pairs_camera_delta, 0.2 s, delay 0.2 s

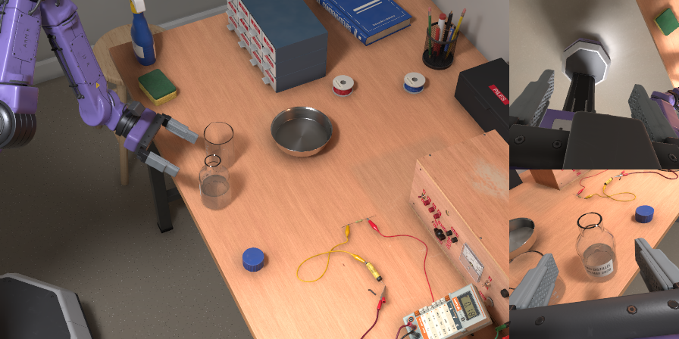R -160 -36 1889, 87 49 7, -35 72 -60, 94. L -569 -559 1842, 2 64 76, 94 26 -24, 94. Camera 1551, -2 -64 -76

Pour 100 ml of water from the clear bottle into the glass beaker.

R: position x=+21 y=+34 z=+31 | L: position x=+0 y=+0 z=+0
